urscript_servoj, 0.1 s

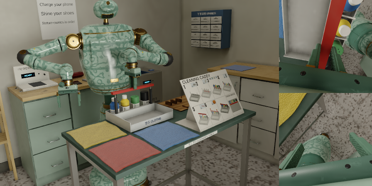R joints 13 80 -45 140 72 -87 103, 273 -333 114, 16 -4 -99, -29 -96 0, 110. L joints 64 19 -69 109 117 -137 57, 388 50 199, 1 0 -100, -97 -26 -1, 23. Torso joints 414. Base. Camera 1879 -486 610, -90 35 -27, 37 93 -5
servoj([0.2202, 1.4050, -0.7790, 2.4400, 1.2484, -1.5192, 1.8050]) # right
rq_move(0) # right
servoj([1.1240, 0.3399, -1.2096, 1.8984, 2.0393, -2.3853, 0.9949]) # left
rq_move(201) # left
set_torso([0.414])
set_base([0.000, 0.000, 0.0000])

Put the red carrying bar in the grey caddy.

servoj([1.1113, 0.3415, -1.2083, 1.8984, 2.0233, -2.3814, 0.9862]) # left
rq_move(255) # left
set_base([0.000, 0.000, 0.0004])
